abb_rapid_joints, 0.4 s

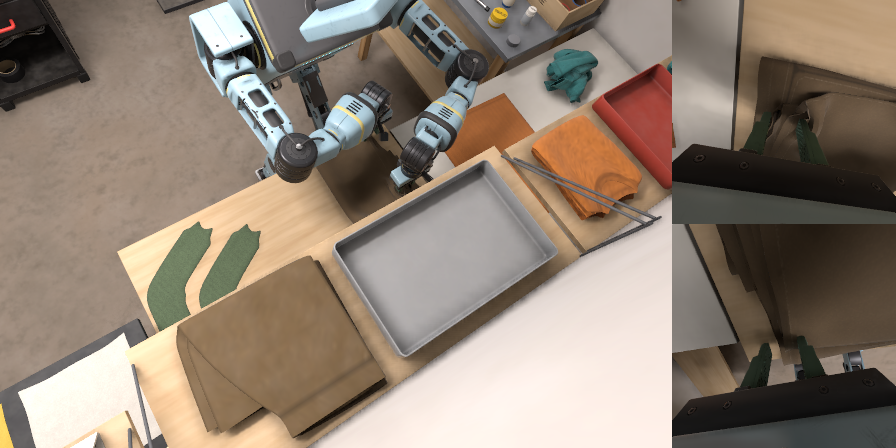R joints 121 3 -98 112 83 -76 110, 339 84 789, 0 14 -99, -1 -99 -13, 36. L joints 117 18 -89 86 82 -95 68, 543 75 797, 0 13 -99, 0 -99 -13, 36. Torso joints 316. Base. Camera 858 -528 1988, -24 27 -93, 54 84 10
T_ROB_R: MoveAbsJ [120.7,3.4,-97.7,112.3,82.5,-76.3,110.2], vmax, fine, tool0;
T_ROB_R: g_MoveTo 36.4;
T_ROB_L: MoveAbsJ [116.7,17.5,-89.0,86.1,81.6,-95.4,68.3], vmax, fine, tool0;
T_ROB_L: g_MoveTo 36.2;
Set_torso [316.4];
Set_base [0.0,0.0,0.0];

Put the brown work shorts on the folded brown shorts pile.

T_ROB_R: MoveAbsJ [120.8,-1.4,-96.4,107.2,83.6,-77.2,109.7], vmax, fine, tool0;
T_ROB_L: MoveAbsJ [117.9,22.1,-89.6,89.2,82.7,-95.2,66.9], vmax, fine, tool0;
Set_base [0.0,-0.2,0.0];
